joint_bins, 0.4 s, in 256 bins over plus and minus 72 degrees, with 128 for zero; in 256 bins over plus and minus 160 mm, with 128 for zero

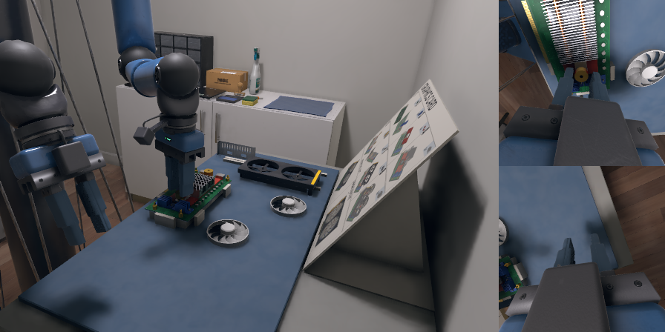R joints 12 -20 127 0 -79 0, 401 -285 969, 46 -10 -89, -21 -98 0, 28. L joints -39 7 95 0 -102 109, 390 -39 921, 0 0 -100, 94 -34 0, 28. Torso joints 802. Base. Camera 738 -577 1253, -32 86 -41, 93 37 6

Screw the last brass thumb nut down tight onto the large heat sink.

128 128 128 128 128 128 77 128 128 126 128 130 180 77 128 128 128 128
